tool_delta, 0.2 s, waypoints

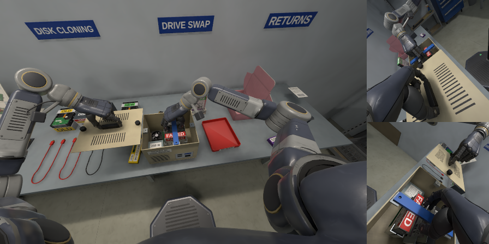R -43 479 338, 0 100 -1, -99 0 -15, 41, tips 14 19 124, 24 75 125, 6 74 125, -10 41 66, -21 39 60. L -305 413 301, 0 100 0, -99 0 -14, 44, tips 15 -7 124, 15 -86 126, 6 -45 63, -10 -43 56, -22 -42 51. Base. Head -10 52. Camera 1455, 0 79 61, 100 0 0

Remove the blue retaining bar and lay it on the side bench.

R500500501500500500499t501502500i500498500m500498500l500500498 L500499498500500498484t501481499i501518499m500500500r500500500l500500500 B500500500
